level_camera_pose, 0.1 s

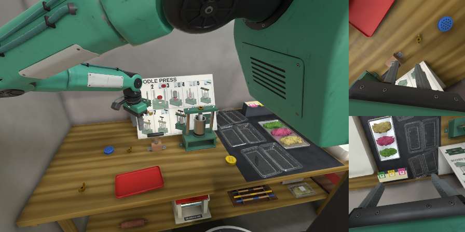R 442 219 854, 0 100 0, -99 0 -17, 110. L -171 437 636, 1 100 2, -73 0 68, 36. Base. Camera 1346, -1 52 85, 100 2 0
R611555463500600500401500483110 L457609409501600502427500568036 B500500500

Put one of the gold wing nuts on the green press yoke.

L448619407501600502419500559036
